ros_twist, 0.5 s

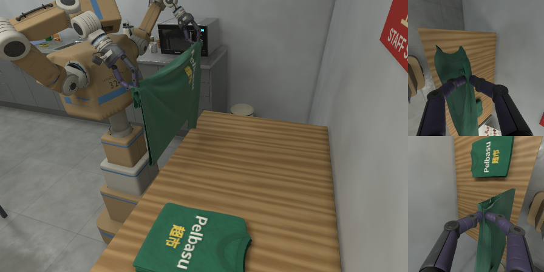R 397 -306 517, 62 1 -79, -79 0 -62, 1, tips 0 6 143, 0 24 144. L 397 303 517, 61 0 -79, 79 0 61, 1, tips 0 -6 143, 0 -24 145. Base. Camera 897 -992 845, -30 77 -56, 94 33 -4

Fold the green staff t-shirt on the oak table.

right_twist: {linear: {x: 0.000, y: 0.000, z: 0.000}, angular: {x: 0.00, y: 0.00, z: 0.00}}
right_gripper: {position: 0.000}
right_thumb: {thumb_x: 0.000, thumb_y: 0.000, thumb_z: 0.000}
right_index: {index_x: 0.000, index_y: 0.000, index_z: 0.000}
left_twist: {linear: {x: 0.000, y: 0.000, z: 0.000}, angular: {x: 0.00, y: 0.00, z: 0.00}}
left_gripper: {position: 0.000}
left_thumb: {thumb_x: 0.000, thumb_y: 0.000, thumb_z: 0.000}
left_index: {index_x: 0.000, index_y: 0.000, index_z: 0.000}
cmd_vel: {linear: {x: 0.000, y: 0.000}, angular: {z: 0.000}}
